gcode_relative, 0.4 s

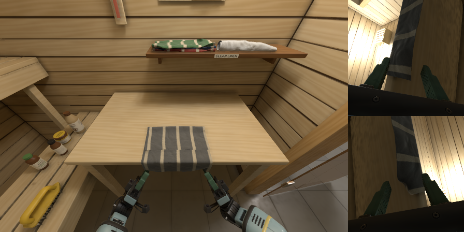R 435 -142 733, 55 54 64, -77 3 64, 58. L 435 117 734, 54 -55 64, 77 0 -64, 58. Base. Head 0 42. Camera 216 0 1261, 74 0 -67, 0 -100 0

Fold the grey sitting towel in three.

T1 G91 G1 X-3.5 Y3.3 Z10.1 A0.0 B1.2 C0.0 S11.8
T2 G91 G1 X-4.7 Y-4.4 Z11.1 A0.1 B1.4 C0.1 S12.1
